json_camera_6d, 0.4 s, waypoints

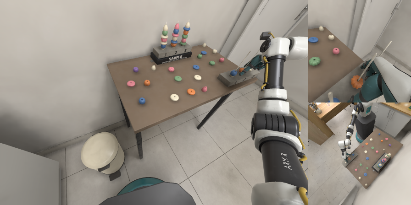R 504 -186 627, -31 41 86, 64 -57 50, 64, tips 15 -6 125, 15 100 125, 6 44 71, -10 41 63, -22 40 55. Base. Head -14 37. Camera 409, 6 -61 -79
{"arm": {"position": [0.504, -0.186, 0.627], "rotation": [-0.699, -0.710, 0.084, 0.644, -0.575, 0.505], "gripper": 0.064, "thumb": [0.015, -0.006, 0.125], "index": [0.015, 0.100, 0.125], "middle": [0.006, 0.044, 0.071], "ring": [-0.010, 0.041, 0.063], "little": [-0.022, 0.040, 0.055]}, "base": [0.000, 0.000, 0.000], "head": [-0.247, 0.640]}

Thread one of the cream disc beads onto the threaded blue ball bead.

{"arm": {"position": [0.504, -0.186, 0.627], "rotation": [-0.699, -0.710, 0.084, 0.644, -0.575, 0.505], "gripper": 0.072, "thumb": [0.015, -0.012, 0.123], "index": [0.015, 0.106, 0.124], "middle": [0.007, 0.043, 0.074], "ring": [-0.010, 0.041, 0.066], "little": [-0.021, 0.039, 0.060]}, "base": [0.000, 0.000, 0.000], "head": [-0.247, 0.640]}
